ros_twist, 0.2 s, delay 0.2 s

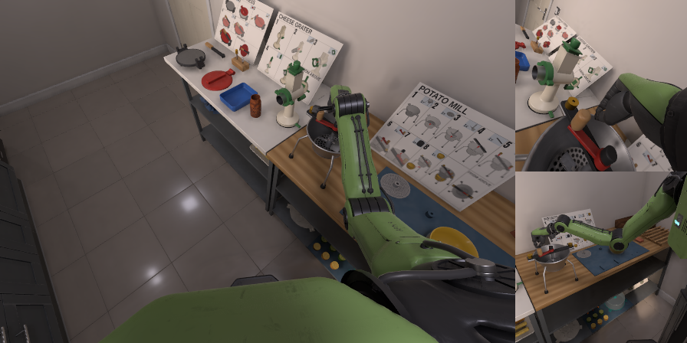R 691 -332 1096, 32 -11 -94, 89 -30 34, 0, tips 15 40 124, 17 51 125, 6 43 70, -10 40 61. Base. Camera 119 -8 1633, 52 -5 -85, -10 -99 0

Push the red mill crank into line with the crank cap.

twist: {linear: {x: -0.048, y: 0.073, z: 0.000}, angular: {x: 0.00, y: 0.00, z: 0.11}}
gripper: {position: 0.000}
thumb: {thumb_x: 0.000, thumb_y: 0.000, thumb_z: 0.000}
index: {index_x: 0.000, index_y: 0.002, index_z: 0.005}
middle: {middle_x: 0.000, middle_y: 0.000, middle_z: 0.000}
ring: {ring_x: 0.000, ring_y: 0.000, ring_z: 0.000}
cmd_vel: {linear: {x: 0.000, y: 0.000}, angular: {z: 0.00}}
